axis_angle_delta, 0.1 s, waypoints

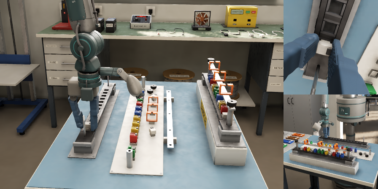R 522 8 50, -1 0 -100, 98 17 -1, 21. Base. Camera 875 -800 504, -22 90 -38, 97 24 1

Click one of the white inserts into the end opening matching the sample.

position: -0.1 0.0 0.1; gripper: 0.0
base: 0.0 0.0 0.0
